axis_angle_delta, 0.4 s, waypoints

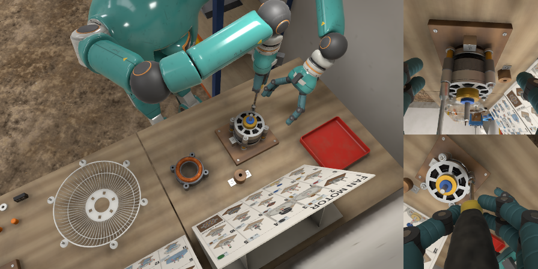R 481 52 244, 0 1 -100, -48 88 1, 16, tips 0 -17 145, 12 16 146, -12 17 146. L 533 111 125, -12 -56 -82, 97 -23 1, 105, tips 0 61 146, 12 -60 147, -12 -61 147. Base. Camera 777 -405 930, -37 29 -88, 66 75 -3

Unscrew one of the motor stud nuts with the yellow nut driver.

right position: 0.1 0.2 0.0; rotation: -0.01 -0.01 1.00 48.2; gripper: 0.0; thumb: 0.0 2.3 -1.1; index: 0.0 -1.9 -0.9; middle: 0.0 -1.9 -0.8
left position: 0.0 0.0 0.0; gripper: 10.5; thumb: 0.0 0.1 0.0; index: 0.0 0.0 0.0; middle: 0.0 0.0 0.0
base: 0.0 0.0 0.0
